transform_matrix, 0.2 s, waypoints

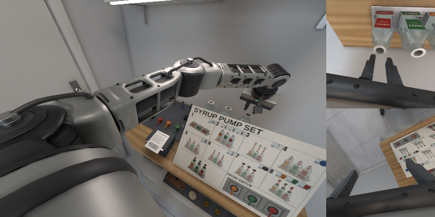R 371 -284 432, 0 0 -100, 0 100 0, 110. L 671 40 218, 43 -2 -90, 5 100 0, 24. Base. Head 44 40. Camera 101 59 548, 55 54 -64, 70 -71 0
right matrix: -1.000 0.001 0.000 0.371 0.001 1.000 0.000 -0.284 0.000 0.000 -1.000 0.432; gripper: 0.110
left matrix: -0.901 0.046 0.430 0.671 0.043 0.999 -0.019 0.040 -0.431 0.001 -0.902 0.218; gripper: 0.024
base: 0.000 0.000 0.000
head: 0.776 0.690

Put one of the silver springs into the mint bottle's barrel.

left matrix: -0.899 0.033 0.436 0.657 0.027 0.999 -0.019 0.067 -0.436 -0.005 -0.900 0.232; gripper: 0.032
head: 0.773 0.690
